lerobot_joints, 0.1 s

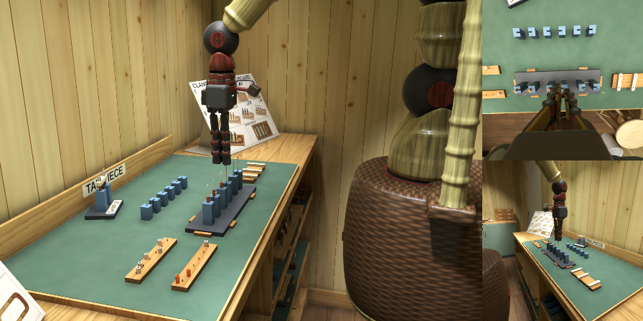R joints -16 1 33 104 0 42 7, 488 136 148, 0 0 -100, 17 -99 0, 6. Torso joints 267. Camera 16 1031 444, 41 -87 -29, -90 -43 0
{"j1.pos": -16.4, "j2.pos": 0.9, "j3.pos": 32.7, "j4.pos": 103.9, "j5.pos": 0.1, "j6.pos": 42.1, "j7.pos": 6.7, "grip.pos": 5, "t1.pos": 266.8}

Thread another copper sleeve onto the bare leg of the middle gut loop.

{"j1.pos": -16.4, "j2.pos": 1.3, "j3.pos": 33.1, "j4.pos": 103.8, "j5.pos": 0.1, "j6.pos": 41.4, "j7.pos": 6.7, "grip.pos": 0, "t1.pos": 266.8}
